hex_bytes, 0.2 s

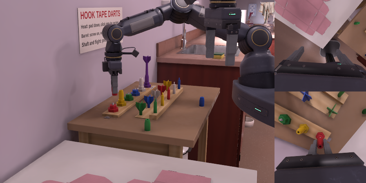R -92 325 1251, 1 100 0, 21 0 -98, 21. L 207 127 814, 0 100 0, -18 0 98, 110. Camera 1266, 0 26 97, 100 0 0

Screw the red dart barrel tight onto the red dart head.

7BB80580880280D671FEE8007FF800800800800000
